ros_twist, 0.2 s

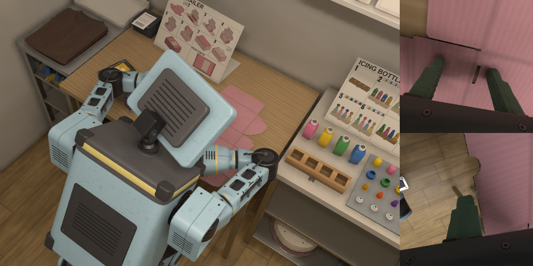R 326 -39 0, 32 -1 -95, 95 -5 32, 0. L 544 124 15, 0 0 -100, -4 -100 0, 60. Base. Camera -382 -461 1445, 51 28 -81, 56 -82 7

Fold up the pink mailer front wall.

right_twist: {linear: {x: 0.004, y: 0.003, z: -0.003}, angular: {x: 0.00, y: 0.00, z: 0.00}}
right_gripper: {position: 0.000}
left_twist: {linear: {x: 0.000, y: 0.000, z: 0.000}, angular: {x: 0.00, y: 0.00, z: 0.00}}
left_gripper: {position: 0.060}
cmd_vel: {linear: {x: 0.000, y: 0.000}, angular: {z: 0.00}}
